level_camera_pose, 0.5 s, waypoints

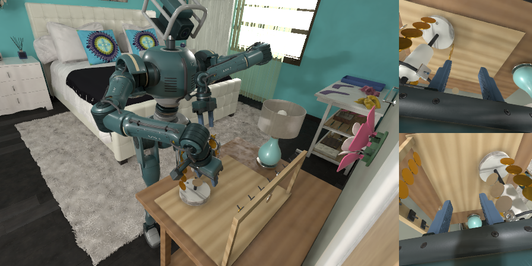R 66 473 516, 25 91 33, -79 0 62, 50. L 74 465 846, 19 96 -22, 71 2 71, 50. Base. Camera 750, 4 51 86, 100 -9 0
R516618379525591533421500562050 L518616462519596478571502571050 B500500500

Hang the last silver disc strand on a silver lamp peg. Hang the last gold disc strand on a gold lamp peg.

R522622372537592512471499596050 L545619448521595478571501571050
